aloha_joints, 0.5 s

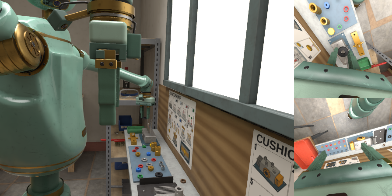R joints 17 137 -17 130 150 -77 40, 276 -401 414, 0 0 -100, 0 100 0, 110. L joints 73 74 -88 94 108 -86 98, 418 462 174, 2 -1 -100, -80 60 -2, 31. Torso joints 435. Base. Camera 300 -714 480, 11 98 -16, 99 -10 3
[1.269, 1.292, -1.529, 1.633, 1.890, -1.493, 1.717, 0.28, 0.301, 2.383, -0.298, 2.269, 2.617, -1.335, 0.690, 1.00, 0.435, 0.000, 0.000, 0.000]

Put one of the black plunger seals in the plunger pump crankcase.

[1.290, 1.208, -1.492, 1.353, 1.969, -1.545, 1.616, 0.27, 0.303, 2.383, -0.298, 2.270, 2.617, -1.336, 0.689, 1.00, 0.435, 0.000, 0.000, 0.000]
